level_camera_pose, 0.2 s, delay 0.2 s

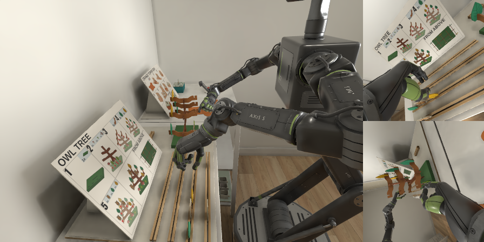R 119 429 1058, 10 -32 -94, -67 68 -30, 0, tips 33 78 95, 29 110 121, 5 40 64, -10 37 59, -22 37 55. L -4 425 532, -7 100 -7, 99 6 -14, 20, tips 15 -29 124, 24 -64 125, 6 -64 126, -10 -41 66, -21 -39 60. Base. Camera 554, -3 44 90, 100 7 0
R530607514510468406433568470000t500500500i500500500m500500500r500500500l500500500 L499606383493600493599506486020t500500500i500500500m500500500r500500500l500500500 B500500500

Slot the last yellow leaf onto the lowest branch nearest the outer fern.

Rt500501499i500500501 L500615374493599493599506487020
